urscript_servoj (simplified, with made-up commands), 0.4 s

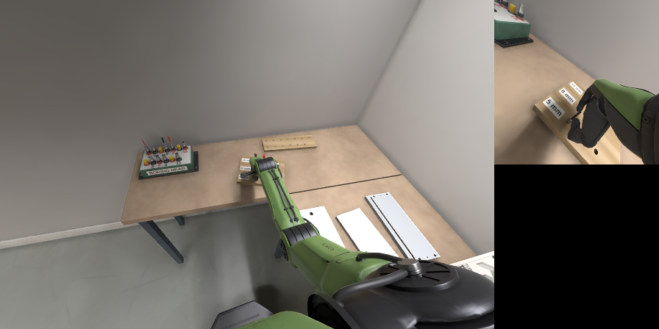R joints 26 6 65 -50 8, 651 -221 46, 8 -1 -100, 99 -14 8, 8, tips 18 31 106, 18 63 108, 6 43 74, -10 41 66. Torso joints 823. Base. Head -17 49. Camera 125 -23 755, 63 -20 -75, -30 -96 0
servoj([0.4599, 0.0994, 1.1308, -0.8730, 0.1320])
rq_move(235)
set_thumb([0.018, 0.031, 0.106])
set_index([0.018, 0.063, 0.108])
set_middle([0.006, 0.043, 0.074])
set_ring([-0.010, 0.041, 0.066])
set_torso([0.823])
set_base([0.000, 0.000, 0.0000])
set_head([-0.3002, 0.8499])

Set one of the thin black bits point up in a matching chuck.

servoj([0.4615, 0.0984, 1.1134, -0.8554, 0.1315])
rq_move(250)
set_thumb([0.018, 0.035, 0.106])
set_index([0.018, 0.059, 0.108])
set_base([0.000, 0.000, -0.0002])
set_head([-0.2972, 0.8503])
